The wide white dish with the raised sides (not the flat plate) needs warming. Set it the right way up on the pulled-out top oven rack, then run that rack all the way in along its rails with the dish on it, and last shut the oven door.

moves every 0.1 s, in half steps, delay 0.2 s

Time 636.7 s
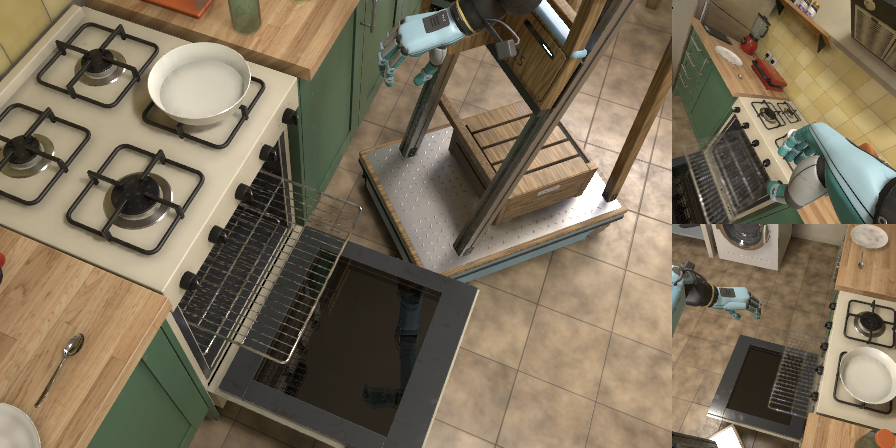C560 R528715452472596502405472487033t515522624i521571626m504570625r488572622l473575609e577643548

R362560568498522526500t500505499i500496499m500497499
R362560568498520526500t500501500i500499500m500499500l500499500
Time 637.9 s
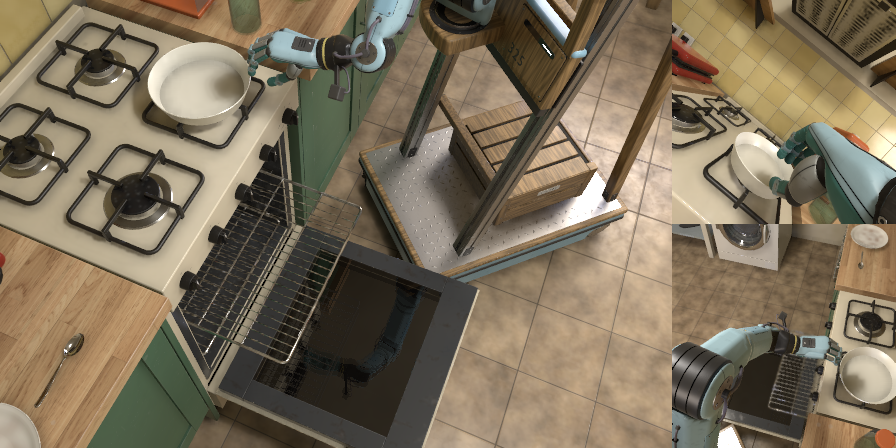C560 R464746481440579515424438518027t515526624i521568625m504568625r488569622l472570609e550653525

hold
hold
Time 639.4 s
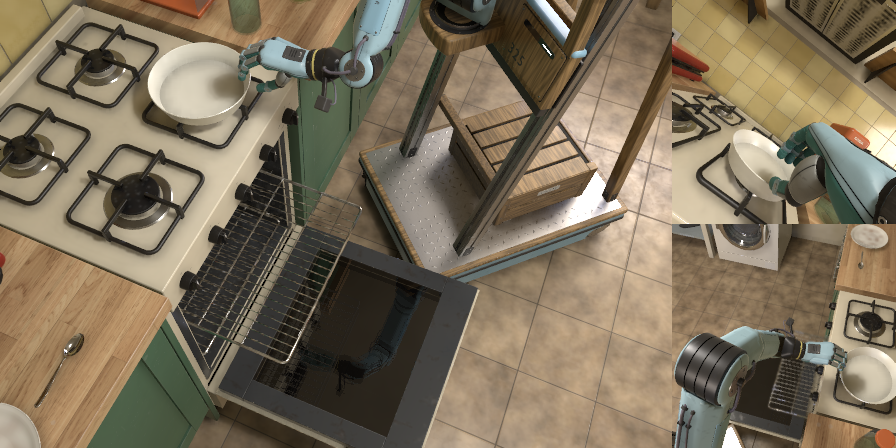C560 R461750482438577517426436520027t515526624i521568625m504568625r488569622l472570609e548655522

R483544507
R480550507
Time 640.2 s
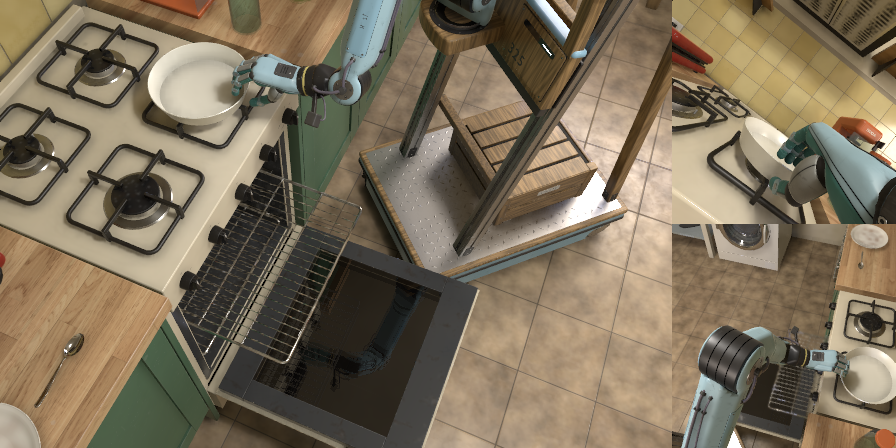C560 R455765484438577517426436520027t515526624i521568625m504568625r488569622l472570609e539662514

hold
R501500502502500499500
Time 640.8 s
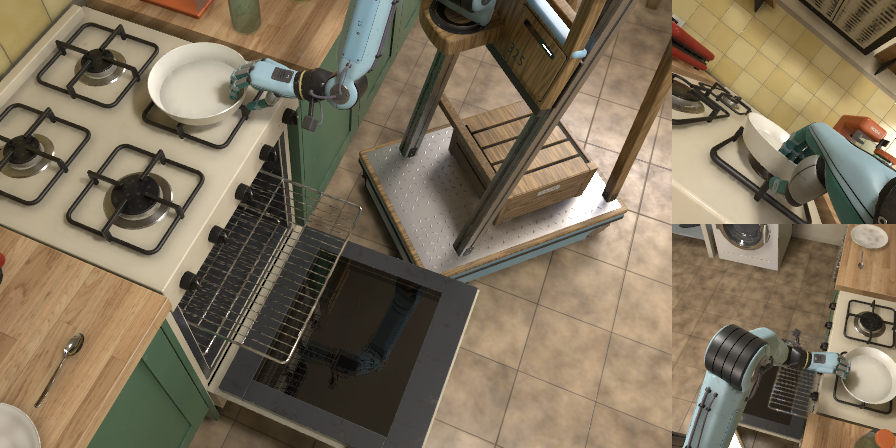C560 R455766484438577517426436520027t515526624i521568625m504568625r488569622l472570609e538663513

Rt500504500i500496500m500496500r500495500l500495500
Rt500504500i500496500m500496500r500495500l500495500
Rt500504500i500496500m500496500r500495500l500495500
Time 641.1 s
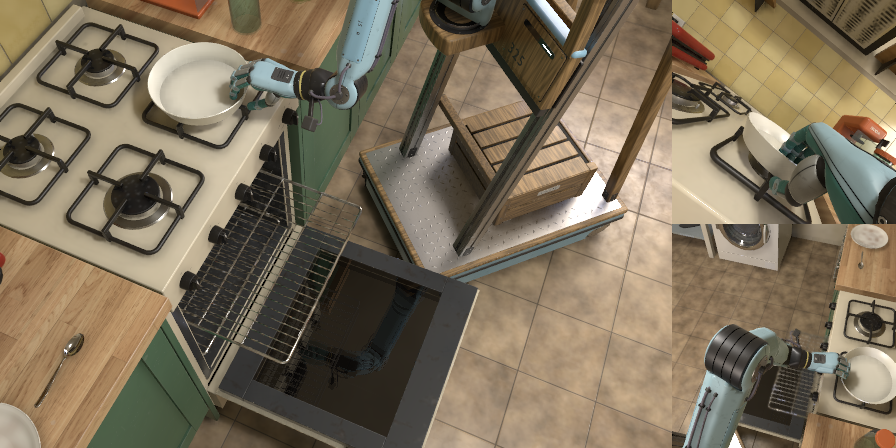C560 R455766484438577517426436520022t515528624i521565625m504566625r488565622l472567609e538663513

Rt500504500i500496500m500496500r500495500l500495500
Rt500504500i500496500m500496500r500495500l501500500
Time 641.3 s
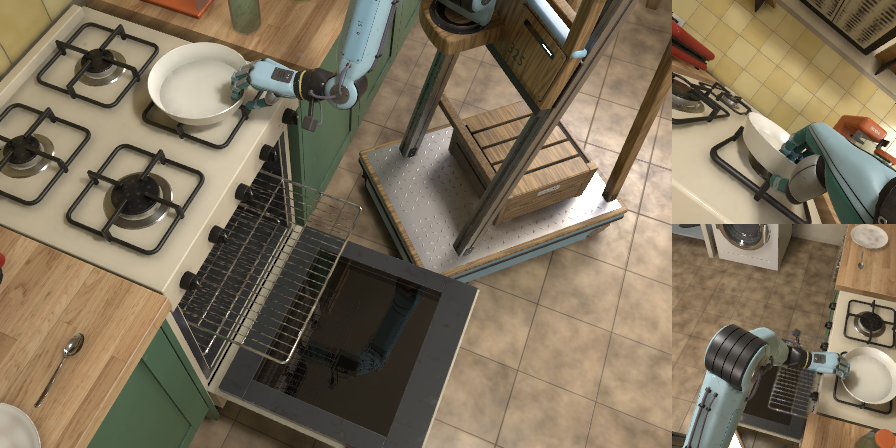C560 R455766484438577517426436520018t515530624i521563625m504563625r488563622l472565609e538663513

Rt500504500i500495500m500496500r500495500l501501500
Rt500504500i500495500m500496500r500495500l500501500
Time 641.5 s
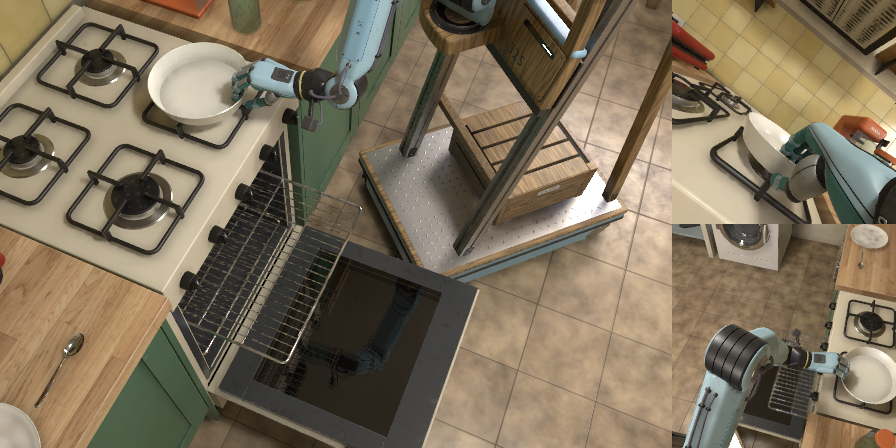C560 R455766484438577517426436520013t515533624i521561625m504561625r488559622l472564609e538663513

Rt500504500i500495500m500496500r500499500
Rt500504500i500495500m500495500
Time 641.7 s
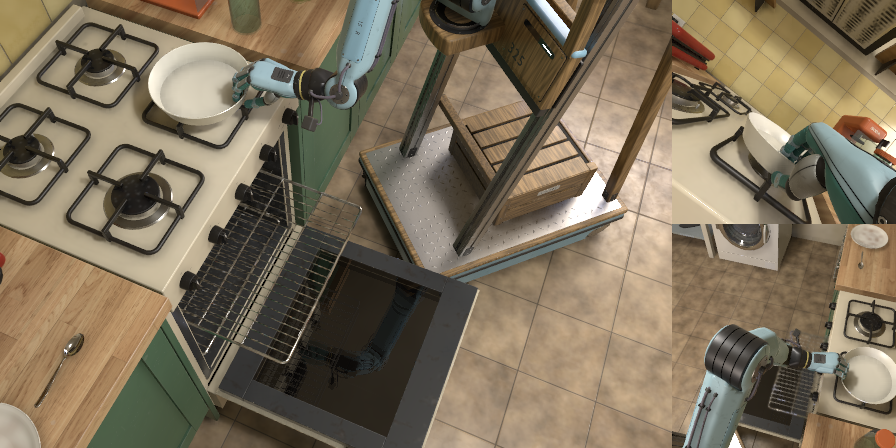C560 R455766484438577517426436520007t515535624i521558625m504558625r487557622l473565609e538663513

Rt500504500i500499500m500495500r500501499
Rt500499500m500495500
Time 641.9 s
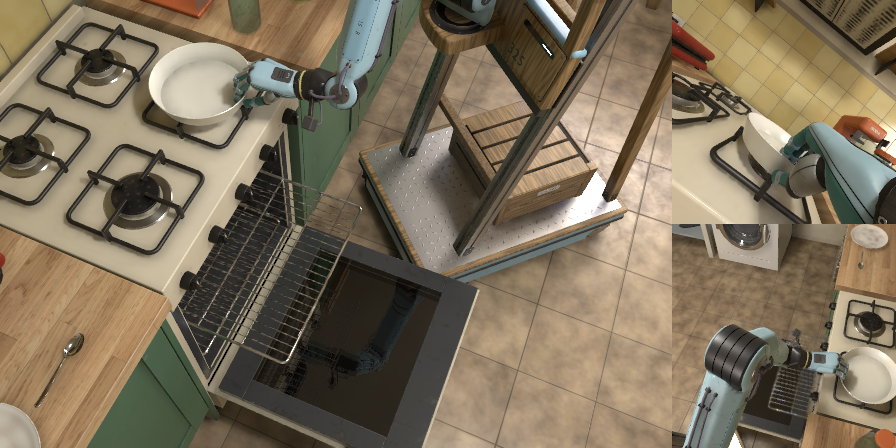C560 R455766484438577517426436520004t515537624i521556626m504555625r487557622l472564609e538663513

Rt500507498i500494498m500499499r500498499l500499500
Rt502519492i499487495m500496497
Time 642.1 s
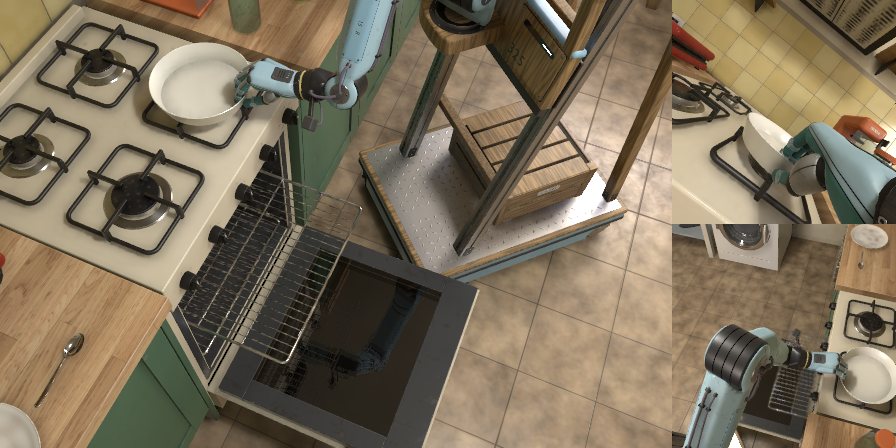C560 R455766484438577517426436520003t515537625i521556626m504554626r487558622l472564609e538663513

Rt503530486i499483493m500493496r500497499l500498500
Rt504531485i498482492m501492496r501496499l500498499
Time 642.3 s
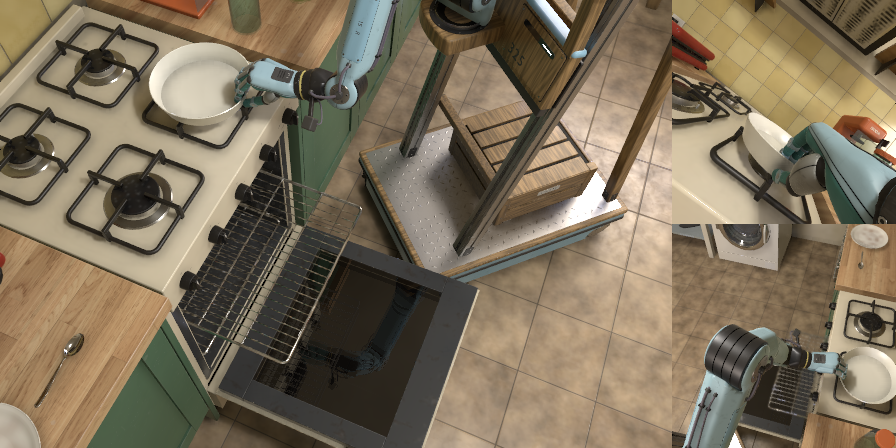C560 R455766484438577517426436520001t515539624i521555626m504554625r487557621l472564609e538663513

R504484499500500503500i498481492l500498499
R506464498501500504500
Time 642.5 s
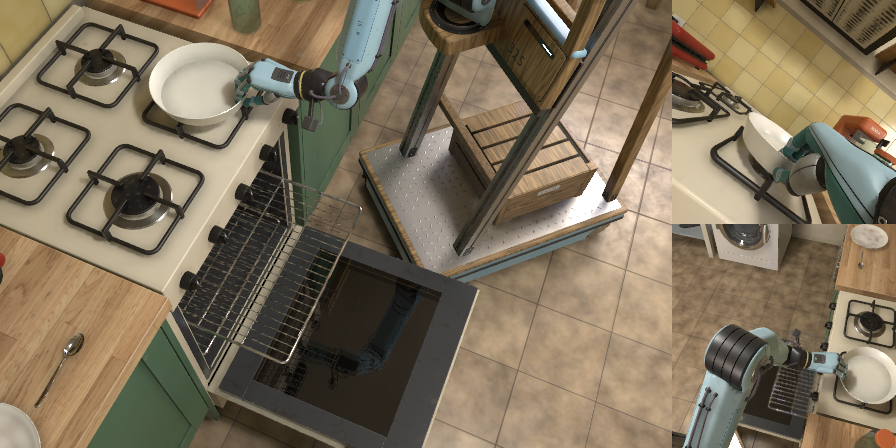C560 R455766484439577517426436520000t515540624i519554625m504554625r488557621l473562609e538663513

R515440494500500507500m500491495r500496498
R524420488501500509500
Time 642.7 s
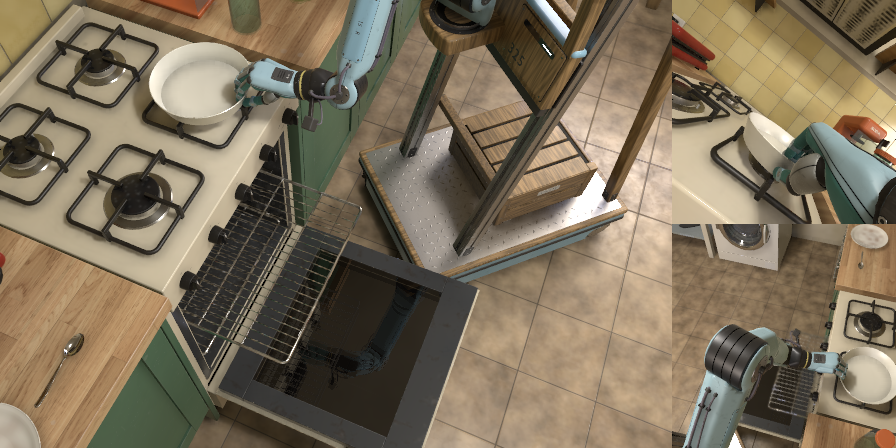C560 R455765484438577517426436520000t516540624i516553625m505554625r488556621l472562609e539663514

R542418473501500509500
R566430451502500510500t502529485i503481491m501493496r500499500
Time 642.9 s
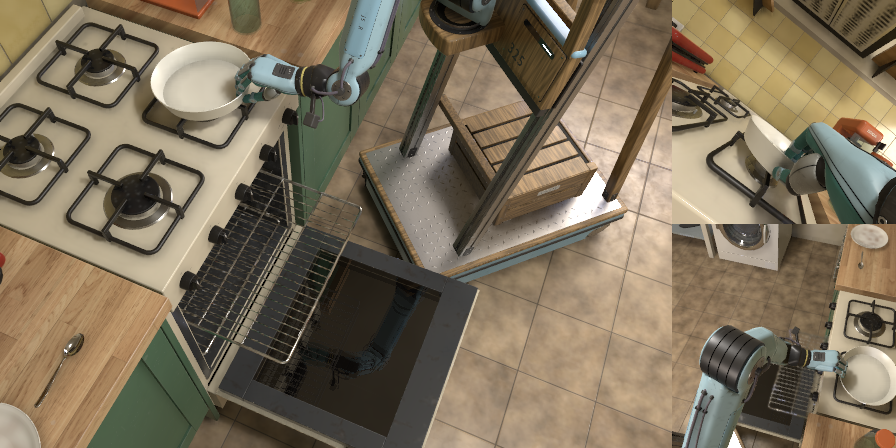C560 R457758483436575517427434520000t517540624i516554625m504552624r488554620l473562608e541660516

R590454430
R606474414t499528486m500495497
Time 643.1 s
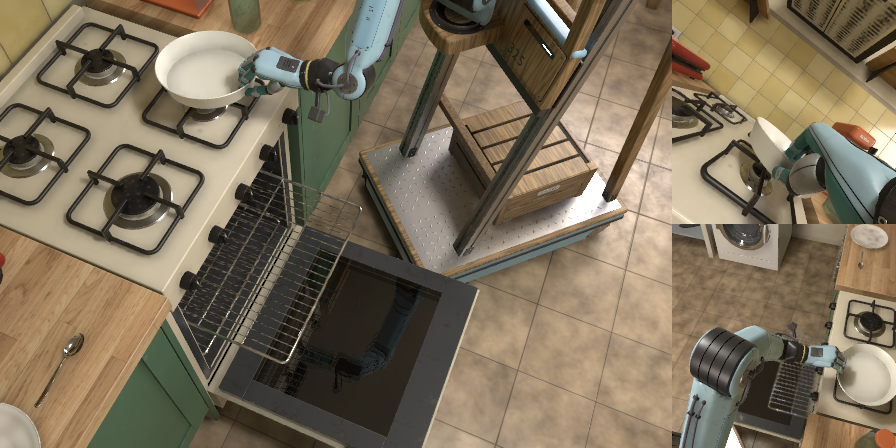C560 R460753480435574517428433520000t518541624i518554626m504552624r488553620l473562608e545658518

R612488409i499481492r500499500
R615494407
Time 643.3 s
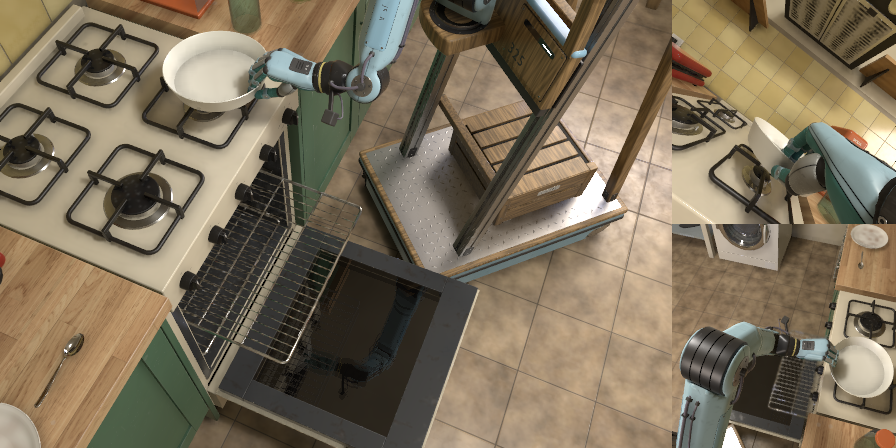C560 R470751472434573517429432519000t519540624i521554625m504553625r487555621l473562608e549658516

R615496407t498528486m501492496r501496498
R616498404i502480491
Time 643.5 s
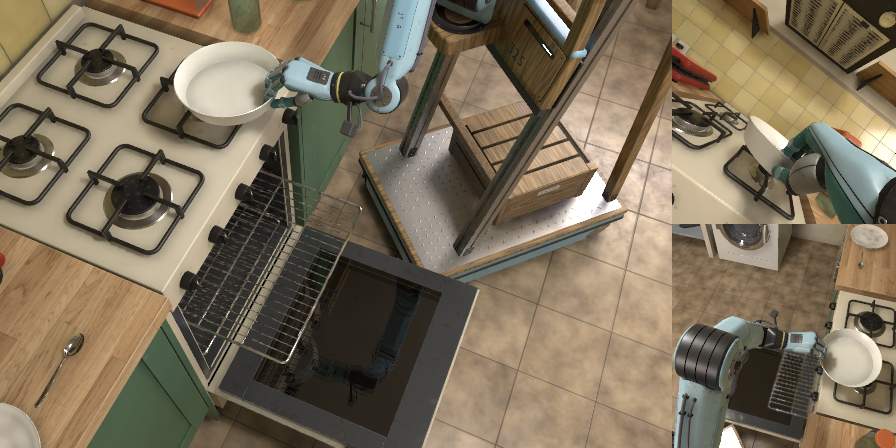C560 R477751467434573517429432519000t518541624i518555626m504553625r488554621l473561608e552658512

R616498404
R616498404t497527486m500495497r500500501
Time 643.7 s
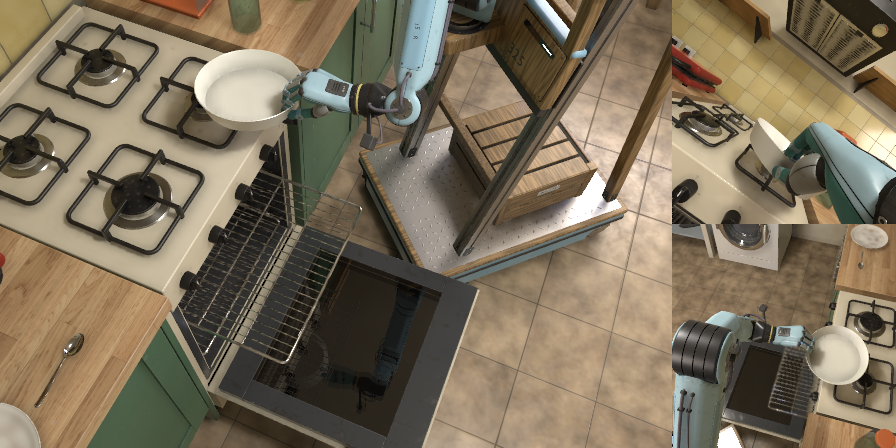C560 R488751457434573517429432519000t518541624i518555625m505552624r488552620l473561608e554660508

R616496404
R617496406
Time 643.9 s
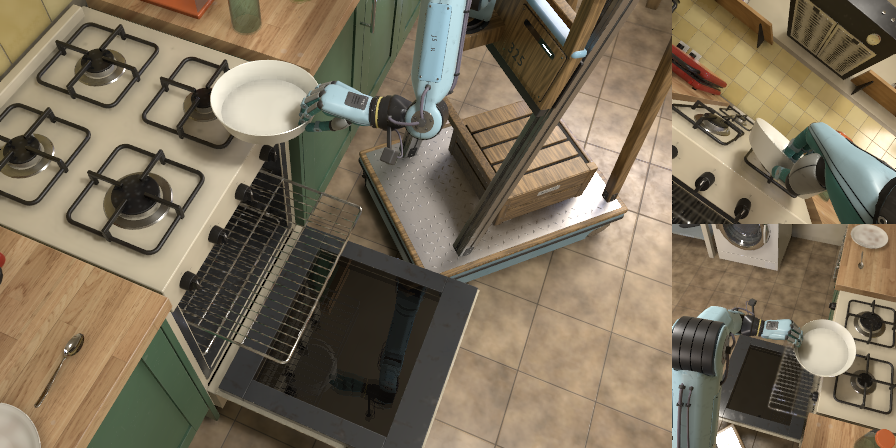C560 R497751449434573517429432519000t518541624i519554625m505553624r488553621l473561608e557662504

R612498409r500496498
R606498414
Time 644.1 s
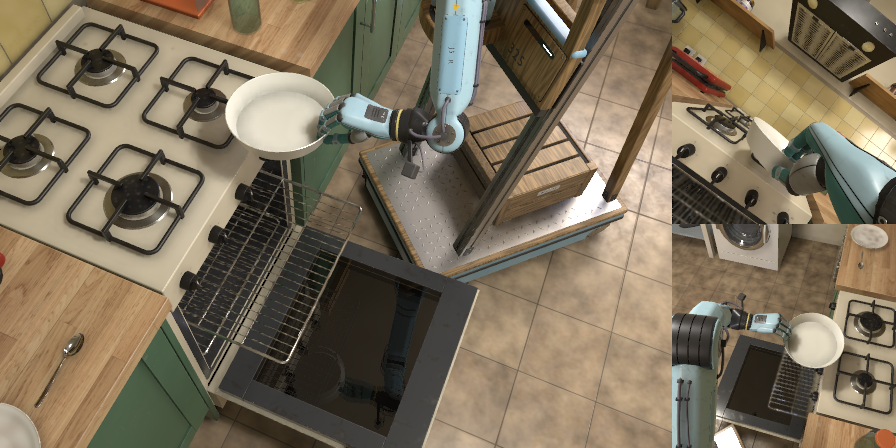C560 R506751442434573518429432519000t518541624i519554625m504553624r488553621l473561608e560664499

R589498428
R569496444t496527486e520530462
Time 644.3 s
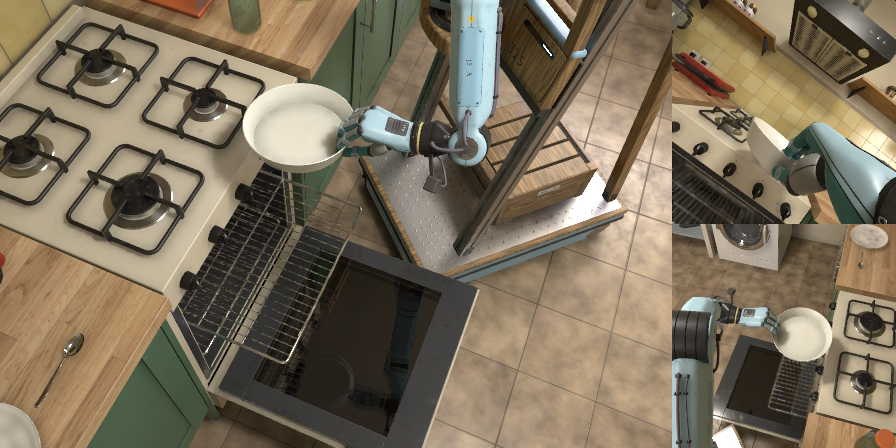C560 R514751435434573518429432519000t518541624i519555625m504553624r488552620l473561608e563667495

R546496465
hold
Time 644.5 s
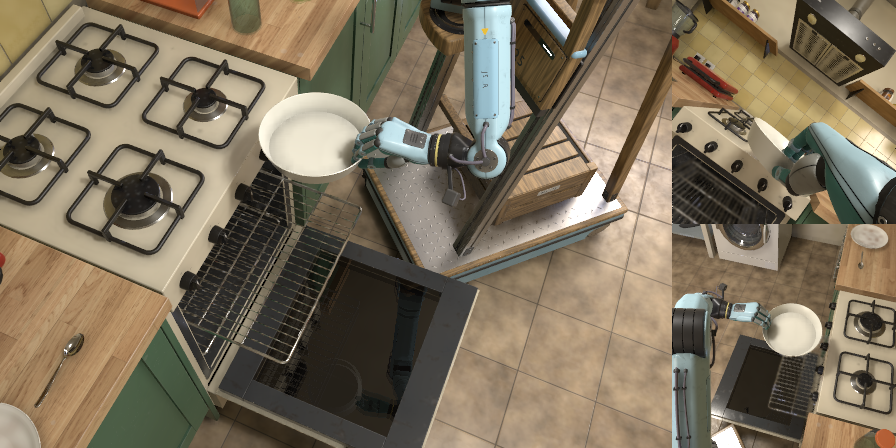C560 R520751430434573518429432519000t518540624i519554625m504553624r488552620l473561608e565670491

R511496495501500502500t495527486
hold
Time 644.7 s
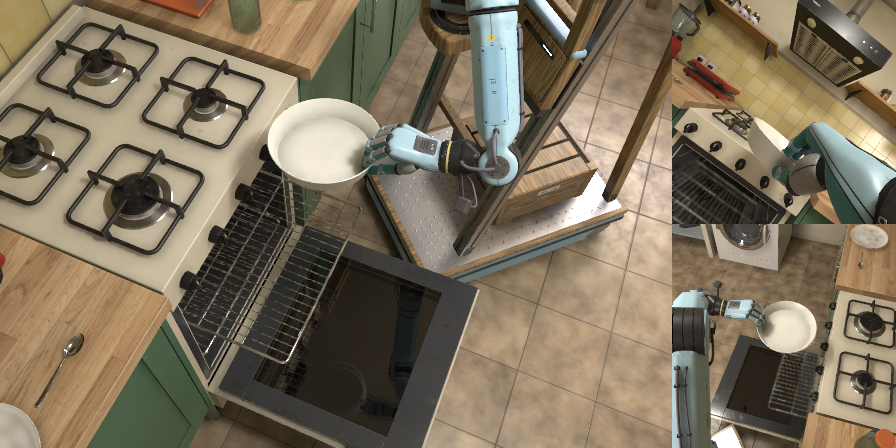C560 R521751429434573518429432519000t518540623i519554625m504553624r488552620l473561608e566671490

hold
hold
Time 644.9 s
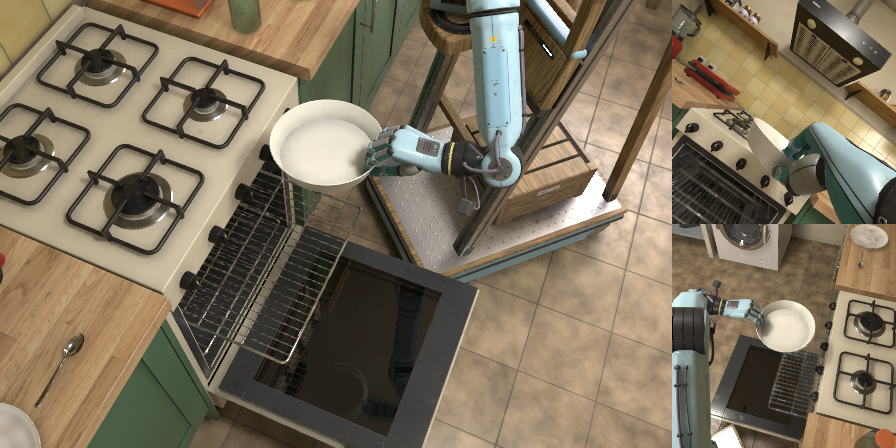C560 R522751429434573518429432519000t517540623i519554625m504553624r488552620l473561608e566671490

hold
Rt494527487i500481492m500495498r501496498
R500496503502500503500
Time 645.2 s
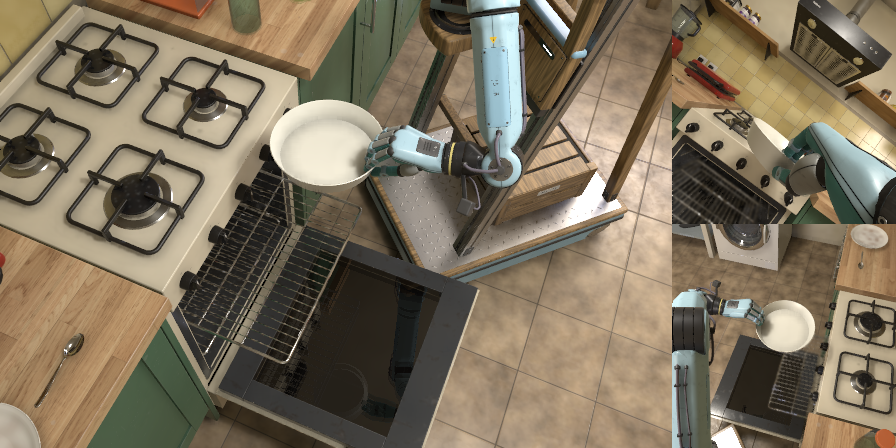C560 R522751429434573518429432519000t517540623i519554625m504553624r488552620l473561608e566671490

Rt493527486i499483492
R500496503i496487494
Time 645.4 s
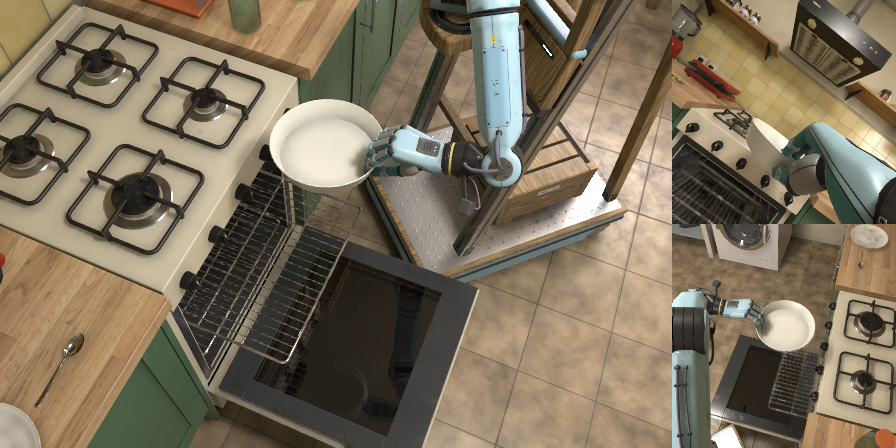C560 R522751429434573518429432519000t518539624i524553625m504553625r488554621l473562609e566671490

R501496504
hold
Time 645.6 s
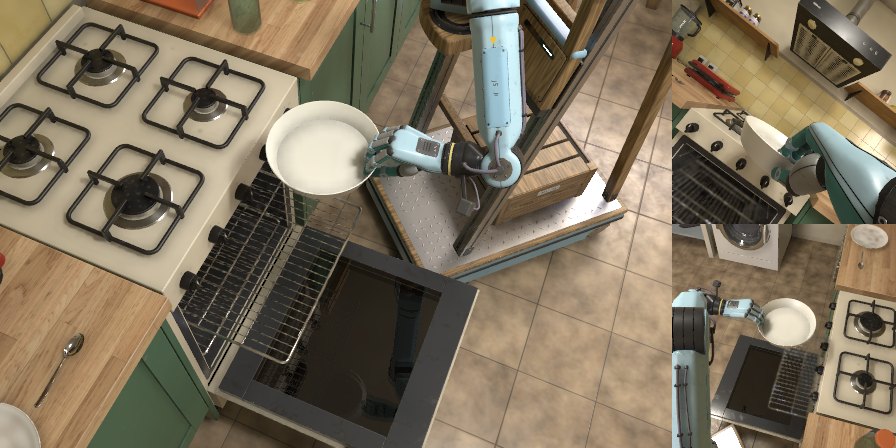C560 R521751429434573518429432519000t517540624i522554626m504553625r488554621l473562609e566671490

Ri498483493
hold
